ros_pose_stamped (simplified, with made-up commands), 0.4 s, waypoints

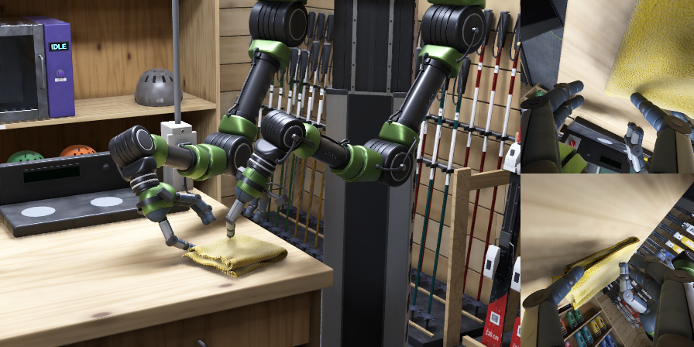R 595 -261 946, -33 68 -65, -83 11 54, 66, tips 0 -42 145, 12 41 146, -12 41 146. L 524 -184 954, -33 -31 -89, 92 -33 -23, 67, tips 0 43 146, 12 -41 147, -12 -41 147. Camera 2268 364 1561, -93 -27 -26, -28 96 0
right_pose: {position: {x: 0.5947, y: -0.2608, z: 0.9457}, orientation: {x: -0.523, y: 0.744, z: 0.412, w: 0.068}}
right_gripper: {position: 0.0659}
right_thumb: {thumb_x: 0.0000, thumb_y: -0.0423, thumb_z: 0.1455}
right_index: {index_x: 0.0115, index_y: 0.0407, index_z: 0.1462}
right_middle: {middle_x: -0.0115, middle_y: 0.0408, middle_z: 0.1464}
left_pose: {position: {x: 0.5241, y: -0.1839, z: 0.9542}, orientation: {x: 0.781, y: 0.578, z: -0.234, w: 0.027}}
left_gripper: {position: 0.0665}
left_thumb: {thumb_x: 0.0000, thumb_y: 0.0426, thumb_z: 0.1457}
left_index: {index_x: 0.0115, index_y: -0.0412, index_z: 0.1466}
left_middle: {middle_x: -0.0115, middle_y: -0.0409, middle_z: 0.1468}

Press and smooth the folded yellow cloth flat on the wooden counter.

right_pose: {position: {x: 0.5961, y: -0.2591, z: 0.9385}, orientation: {x: -0.522, y: 0.744, z: 0.412, w: 0.067}}
right_gripper: {position: 0.0663}
right_thumb: {thumb_x: 0.0000, thumb_y: -0.0420, thumb_z: 0.1450}
right_index: {index_x: 0.0115, index_y: 0.0410, index_z: 0.1462}
right_middle: {middle_x: -0.0115, middle_y: 0.0413, middle_z: 0.1463}
left_pose: {position: {x: 0.5240, y: -0.1838, z: 0.9542}, orientation: {x: 0.781, y: 0.578, z: -0.234, w: 0.027}}
left_gripper: {position: 0.0668}
left_thumb: {thumb_x: 0.0000, thumb_y: 0.0423, thumb_z: 0.1456}
left_index: {index_x: 0.0115, index_y: -0.0406, index_z: 0.1466}
left_middle: {middle_x: -0.0115, middle_y: -0.0406, middle_z: 0.1467}
